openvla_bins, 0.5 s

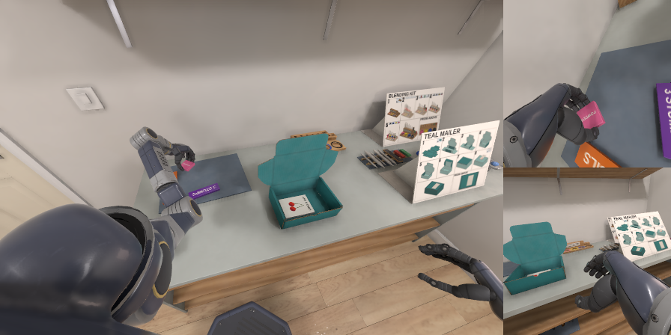R 447 246 430, -59 6 81, 41 -83 37, 52, tips 15 13 125, 21 80 126, 4 80 126, -13 81 122, -27 83 109. L -305 -15 793, 0 72 70, -44 63 -64, 47, tips 15 -15 124, 21 -77 125, 4 -77 125, -13 -77 121, -27 -74 109. Base. Head 26 44. Camera 618, 0 -72 -70

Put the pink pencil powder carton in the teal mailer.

128 128 128 128 128 128 137 128 128 128 128 128 128 128 128 128 128 128 128 128 128 128 190 151 77 127 112 111 86 128 128 128 128 128 128 128 128 128 128 128 128 128 128 128 128 128 128 128 128
